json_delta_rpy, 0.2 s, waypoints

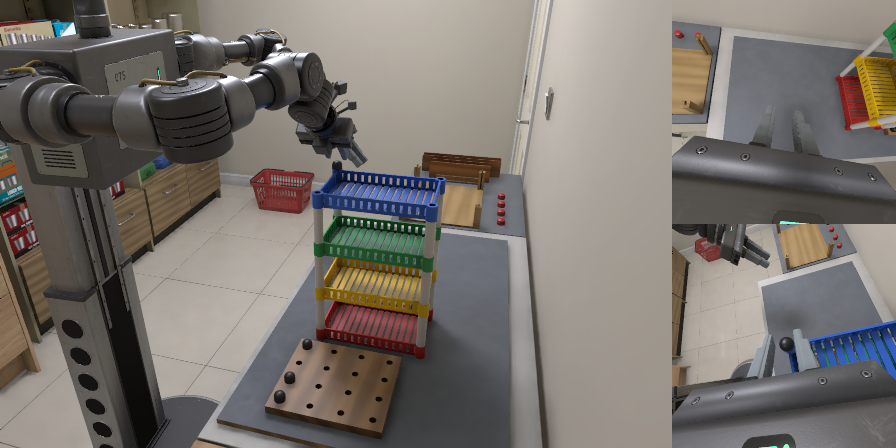R 547 66 420, 6 70 -71, 100 -9 0, 27. L 545 381 292, 68 -19 -71, -26 -96 0, 24. Base. Camera 788 -986 781, -20 87 -45, 98 22 -1

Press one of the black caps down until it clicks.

{"right": {"position": {"x": 0.1, "y": 0.4, "z": -0.8}, "rotation": {"roll": 0.3, "pitch": -0.2, "yaw": -0.3}, "grip": 0.06}, "left": {"position": {"x": 0.0, "y": -0.8, "z": 0.4}}}
